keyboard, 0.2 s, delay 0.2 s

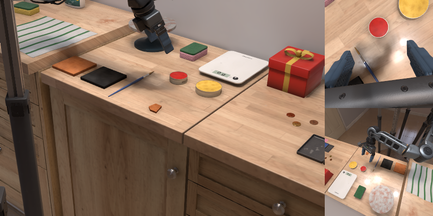R 4 590 1441, 38 90 21, 47 0 -88, 94. Camera 740, 1 50 87, 100 -2 0

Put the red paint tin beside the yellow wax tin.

esc
